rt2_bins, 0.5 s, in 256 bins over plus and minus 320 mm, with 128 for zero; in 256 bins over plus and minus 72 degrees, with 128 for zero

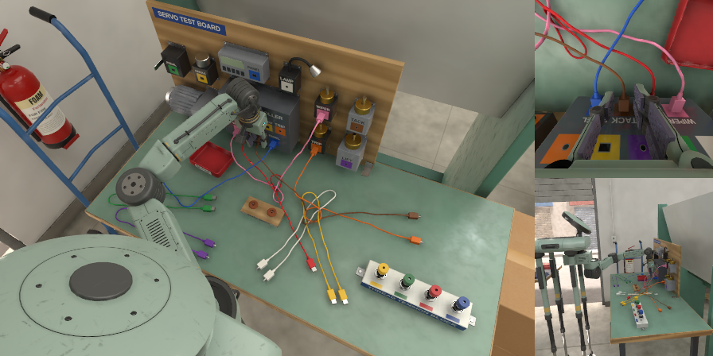R 793 204 89, 18 0 -98, -2 100 0, 32. Base. Camera 144 -228 1008, 48 30 -83, 45 -89 -6

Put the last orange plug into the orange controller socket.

0 106 116 163 128 128 114 187 128 128 128
